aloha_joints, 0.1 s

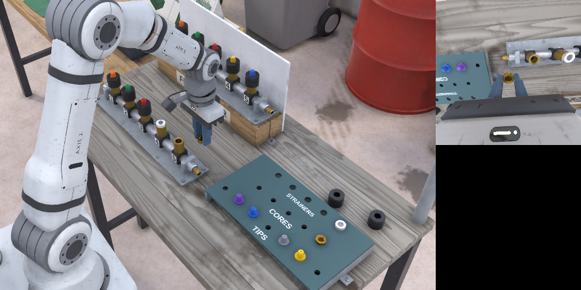R joints -19 20 116 0 44 15, 492 145 136, 0 0 -100, -7 100 0, 23. Torso joints 517. Base. Camera -29 -668 1048, 41 59 -70, 82 -58 -1
[-0.325, 0.351, 2.024, -0.002, 0.772, 0.258, 0.21, 0.517, 0.000, 0.000, 0.000]

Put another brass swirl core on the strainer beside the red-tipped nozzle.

[-0.430, 0.350, 1.992, 0.007, 0.803, 0.356, 0.00, 0.517, 0.000, 0.000, 0.000]
